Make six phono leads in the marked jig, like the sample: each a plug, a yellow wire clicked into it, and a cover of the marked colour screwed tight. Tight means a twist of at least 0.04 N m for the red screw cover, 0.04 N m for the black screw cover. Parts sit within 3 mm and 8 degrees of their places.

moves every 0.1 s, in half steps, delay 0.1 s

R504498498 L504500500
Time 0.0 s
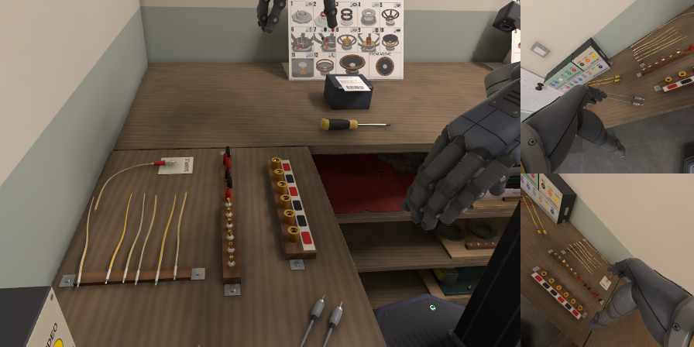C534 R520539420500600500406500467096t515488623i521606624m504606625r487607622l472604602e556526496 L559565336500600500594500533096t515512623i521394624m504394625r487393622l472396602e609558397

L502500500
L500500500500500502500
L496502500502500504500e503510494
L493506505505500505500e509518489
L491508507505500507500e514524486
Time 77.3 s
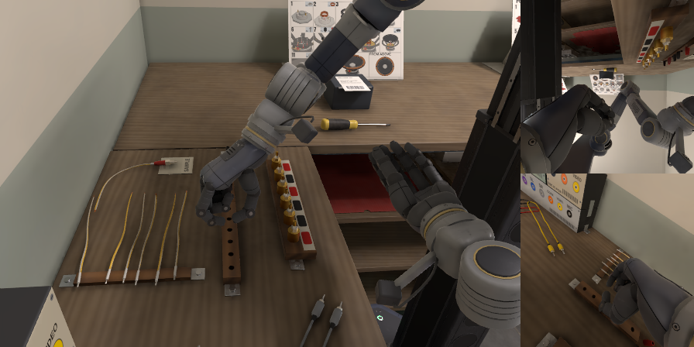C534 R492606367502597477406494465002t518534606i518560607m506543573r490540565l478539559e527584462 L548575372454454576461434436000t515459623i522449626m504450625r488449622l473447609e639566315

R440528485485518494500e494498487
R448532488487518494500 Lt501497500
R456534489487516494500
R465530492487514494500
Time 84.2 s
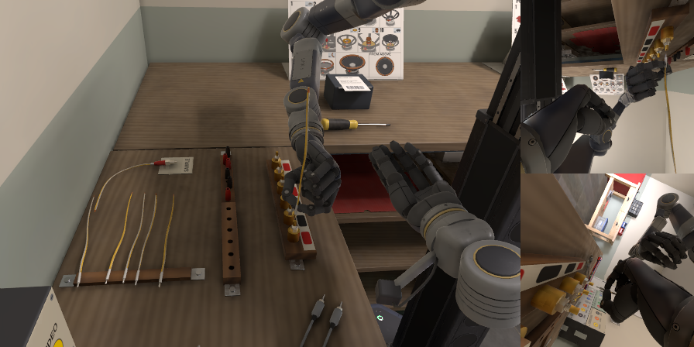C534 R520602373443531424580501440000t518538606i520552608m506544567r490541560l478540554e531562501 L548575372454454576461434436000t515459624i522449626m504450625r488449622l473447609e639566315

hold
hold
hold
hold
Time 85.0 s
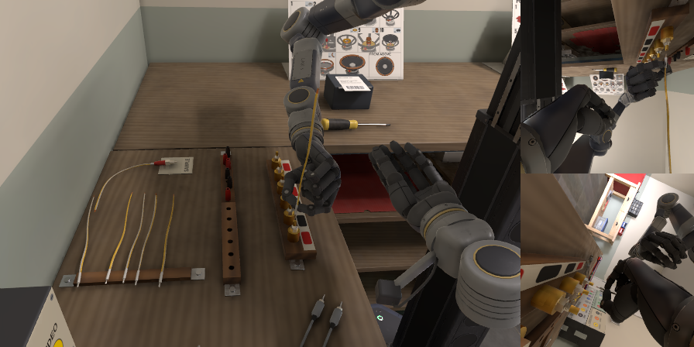C534 R520602373443531424580501440000t518538606i520552608m506544567r490541560l478540554e531562501 L548575372454454576461434436000t515459624i522449626m504450625r488449622l473447609e639566315

Lt500498499
R502500500
R502504498498500498500
R502506498498500496500
R502506500
R500508500
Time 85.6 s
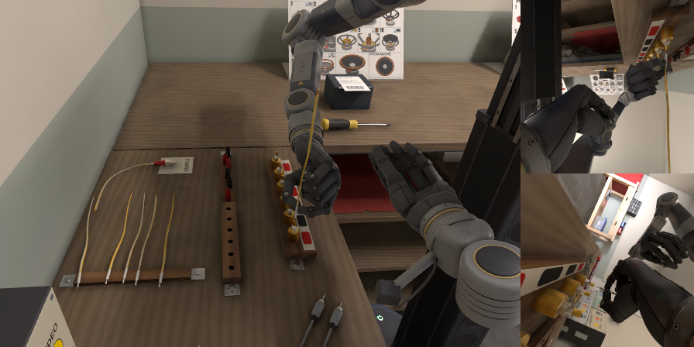C534 R520602373444531424580499441000t518538606i520552608m506544567r490541560l478540554e532564501 L548575372454454576461434436000t514459624i522449626m504450625r488449622l473447609e639566315

R500508500
Lt501497499
R502502502
hold
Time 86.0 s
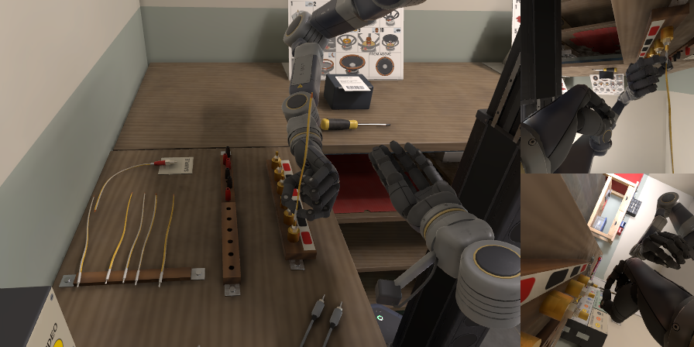C534 R519604373444531424580499440000t518538606i520552608m506544567r490541560l478540554e533565500 L548575372454454576461434436000t515459624i522449626m504450625r488449622l473447609e639566315

R502500500
hold
hold
R502500500
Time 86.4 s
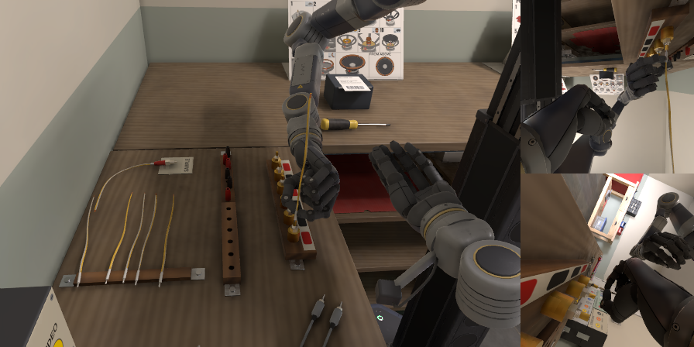C534 R520604373444531424580499440000t518538606i520552608m506544567r490541560l478540554e533565500 L548575372454454576461434436000t515459623i522449626m504450625r488449622l473447609e639566315

R502502500t500505497i500495497m500500501l501500501
R502504502t501509495i501492495m500501500r500501499l501500500
R502506502t501511494i502490494m500501498r500501498l500501499
R502506500i502490493m500500497r500501497l500501498
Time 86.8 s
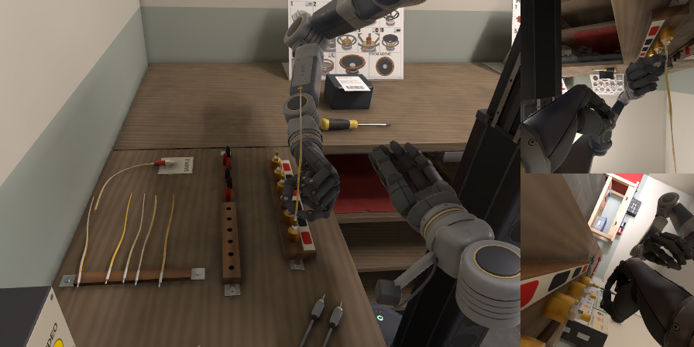C534 R520605373444531424580499440000t518538606i519552608m506544567r490541560l479540554e534565500 L548575372454454576461434436000t515459623i522449626m504450625r488449622l473447609e639566315

R500506500m500500497l500501498
R500506500t502513492i503488491m500501498r499501498
R500506502t502515491i502486490l500500499
Rt503517489i503484488m500500499
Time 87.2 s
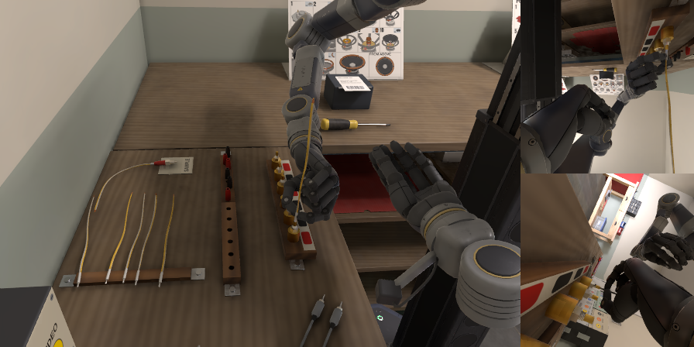C534 R520605373444531423580499441000t517539606i519552608m506545564r490542557l478542552e534566500 L549575372454454576461434436000t515459623i522449626m504450625r488449622l473447609e639566315

Rt504519487i504482486m500500499l500500499
Rt504521485i505480484r500500499
Rt504522484i505479483
hold
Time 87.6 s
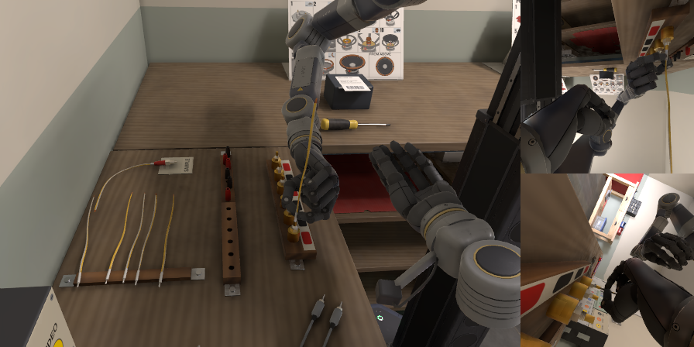C534 R520605373444531423580499441000t517539606i519552608m506545563r490543556l478542551e534566500 L549575372454454576461434436000t515459623i522449626m504450625r488449622l473447609e639566315

R502504500
hold
hold
hold
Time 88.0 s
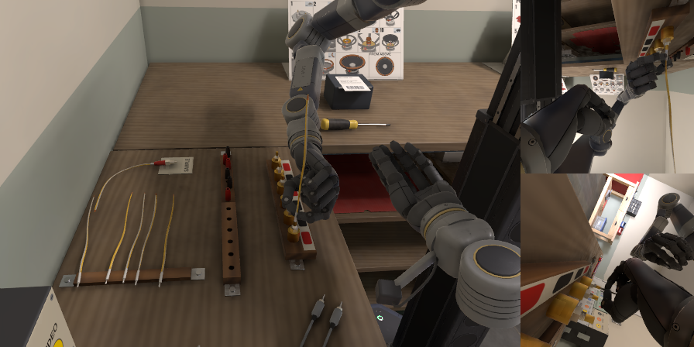C534 R520606373444531423580499441000t517539606i519552609m506545563r490543556l478542551e534566500 L548575372454454576461434436000t515459623i522449626m504450625r488449622l473447609e639566315

hold
hold
hold
hold
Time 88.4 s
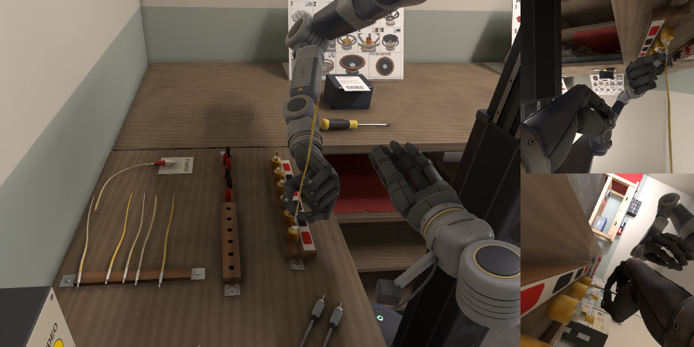C534 R520605373444531423580499441000t517539606i519552609m506545563r490543556l478542551e534566500 L548575372454454576461434436000t515459623i522449626m504450625r488449622l473447609e639566315

hold
hold
hold
R500502500
R500498500
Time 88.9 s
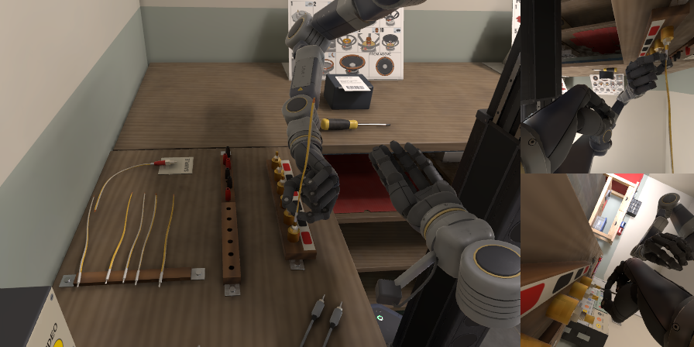C534 R520605373444531423580499441000t517539606i519552609m506545563r490543556l478542551e534566500 L548575372454454576461434436000t515459623i522449626m504450625r488449622l473447609e639566315

R500496500
R502496500t504520486i505481484
Rt504516489i504484487m500500499r500501499l500501499
R502498502t503512493i503488491m500501498
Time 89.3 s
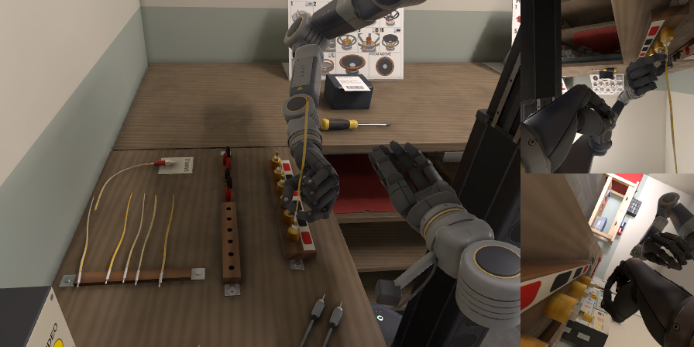C534 R520605373444532424580499440000t517539606i519552609m506545563r490543556l478542551e534565500 L548575372454454576461434436000t515459623i522449626m504450625r488449622l473447609e639566315

Rt502510494i502489493m500500499
Rl501500500
Rm500500501
hold
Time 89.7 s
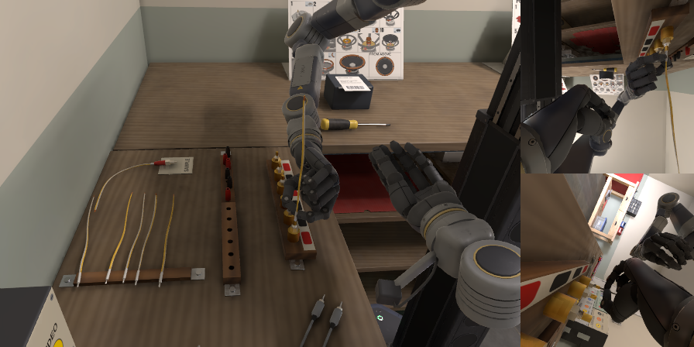C534 R520605373444531424580499440000t517539607i520552609m506545561r490543555l478542550e534565500 L548575372454454576461434436000t515459623i522449626m504450625r488449622l473447609e639566315

Rt501508495i501492494
Rt500503498i500497498
R500502500t500499500i500501500m500500499
Rt500498500i500502500
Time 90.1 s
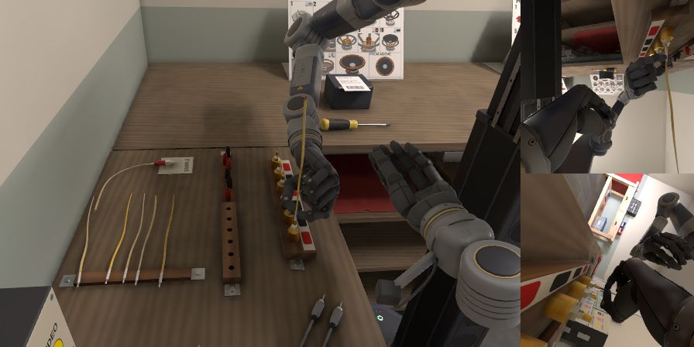C534 R520605373444531424580499440000t517538606i519552609m506546562r490543555l478542550e534565500 L548575372454454576461434436000t515459623i522449626m504450625r488449622l473447609e639566315

Rt500496500i500504500
R502500502t500492500i499509500m500499503r500499502l500499501
R504500503t500495500m500498507r500498506l500499503
R516494512t500498500m500498508r500498504l501498506
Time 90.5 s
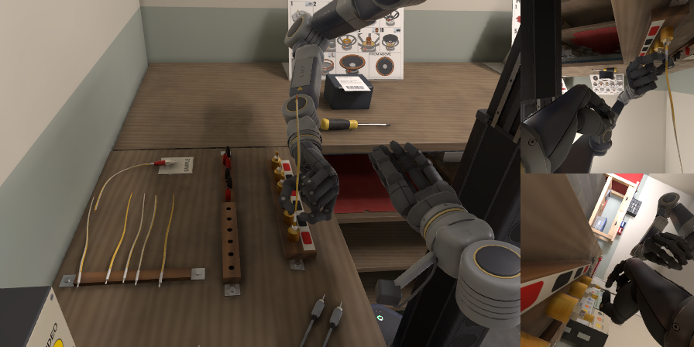C534 R519605373444531424580499440004t517533606i519559608m506545563r490543556l478542551e534566500 L548575372454454576461434436000t515459623i522449626m504450625r488449622l473447609e639566315

R524486527500498500500i499501499m500499507r500498506l500499503
R518478544506490497500m500500506r500499505l501498505
R503474556511482495500r500499505
R475474558517474492500r500500502l501499504
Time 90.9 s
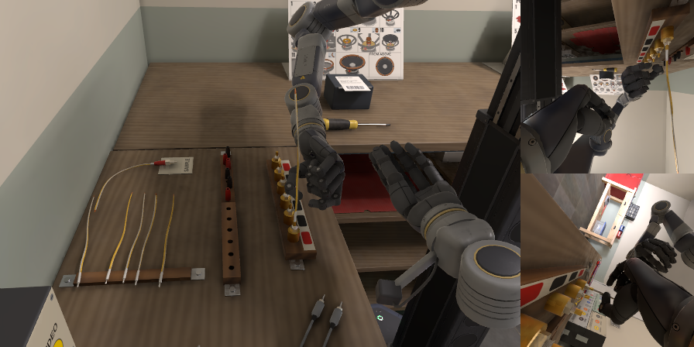C534 R523602380448535422583500445005t517532606i518562608m506543572r490540564l479539557e535560505 L549575372454454576461434436000t515459623i522449626m504450625r488449622l473447609e639566315

R452474554523466491500r500500501
R441474548525464491500m500500501r500500501
R440476540525464491500
R449480531523466491500
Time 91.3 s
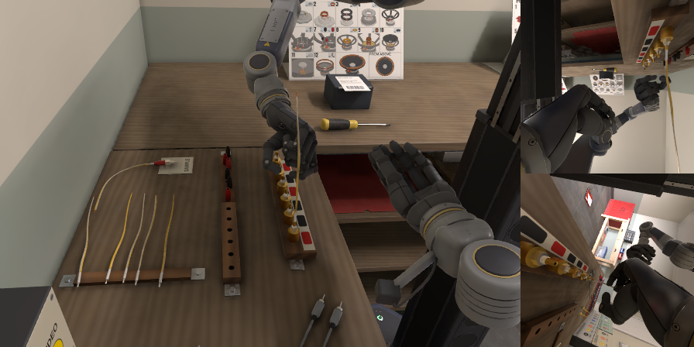C534 R513597392471551419594501467005t517532606i518562608m506543574r490540566l479539559e521534506 L548575372454454576461434436000t515459623i522449626m504450625r488449622l473447609e639566315

R463484523519472494500
R479490513512484497500
hold
hold
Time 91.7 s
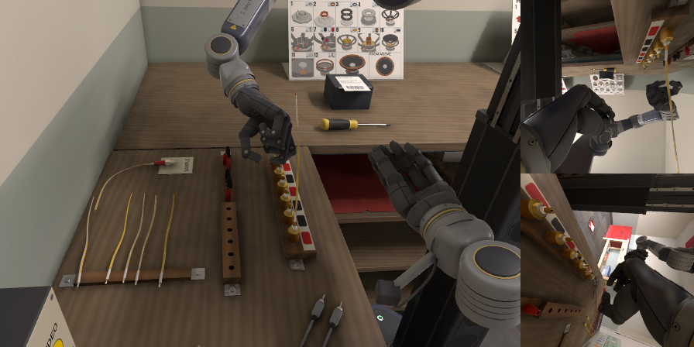C534 R506595396487562422599500484005t517532606i518562608m506543574r490540566l479539560e512522498 L548575372454454576461434436000t515459623i522449626m504450625r488449622l473447609e639566315

hold
hold
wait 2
R504500500
hold
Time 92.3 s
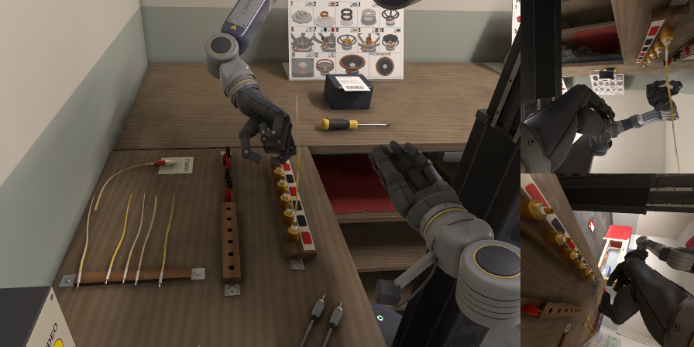C534 R507595396487562422599500484005t517532606i518562608m506543574r490540566l479539560e512522497 L548575372454454576461434436000t515459623i522449626m504450625r488449622l473447609e639566315

R502500500
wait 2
Rt501497504i499505506
Rt501485514i497518515
Rt500469517i497533516
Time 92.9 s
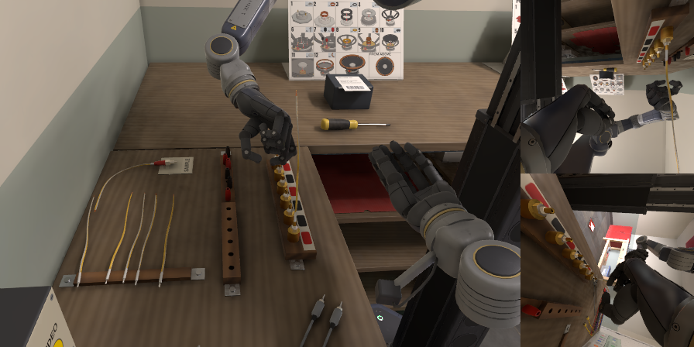C534 R507595396487562422599500484006t517532607i518563609m506543574r490540566l479539560e512522497 L548575372454454576461434436000t515459623i522449626m504450625r488449622l473447609e639566315

Rt500465512i499533509
Rt499473503i501524500
Rt498486499i501510498
Rt497494498
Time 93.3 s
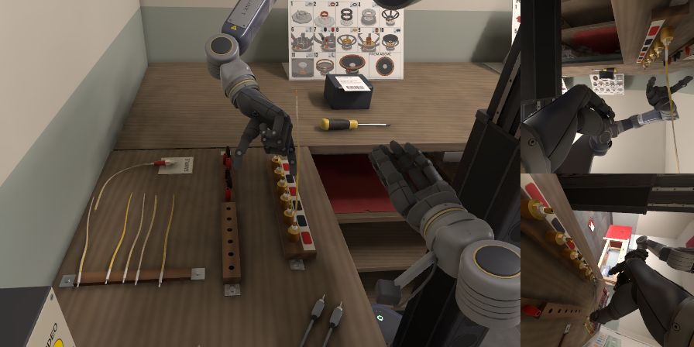C534 R507595396487562422599500484064t518494625i515602625m506543574r490540566l479539560e512522497 L548575372454454576461434436000t515459623i522449626m504450625r488449622l473447609e639566315

Rt498497499
R500500502500498500500t499505501i499496501
R496502513500496500500t500514502i500488501
R491506525500494500500t500512501i500489500
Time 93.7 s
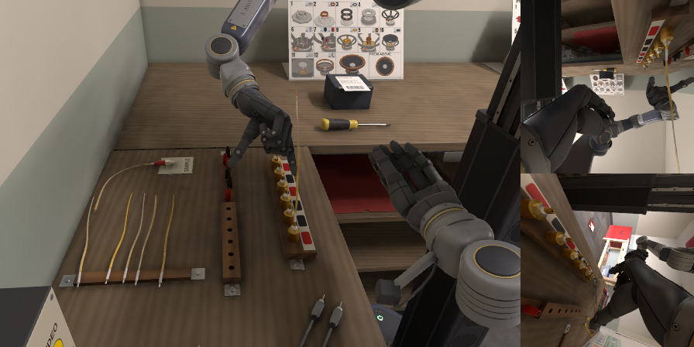C534 R507595396488562422599500484068t515490624i515601625m506543574r490540566l479539560e511522497 L548575372454454576461434436000t515459623i522449626m504450625r488449622l473447609e639566315

R484510536500492500500t500511500i500492499
R481512543500490500500t500509499i500492499
R478514549500490500500t500510500i500488500
R476516553500490500500t500511500i500488500
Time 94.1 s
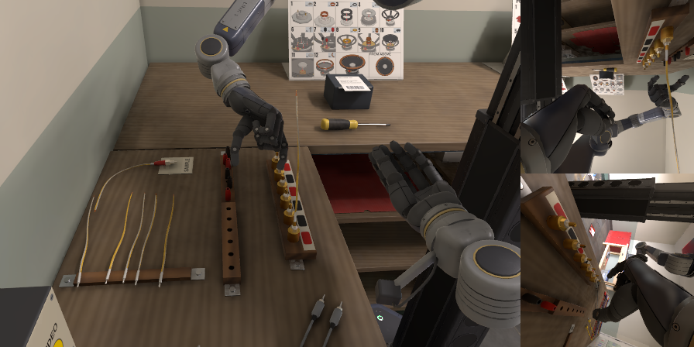C534 R503597403492562422600500490045t515505625i515587625m506543574r490540566l479539560e513523499 L548575372454454576461434436000t515459623i522449626m504450625r488449622l473447609e639566315

R475518558500488500500t500511500i500488500
R473518560500488500500t500509500i500488500
R472518562500488500500t500509500i500488500
R472518564500488500500t500509500i500495500
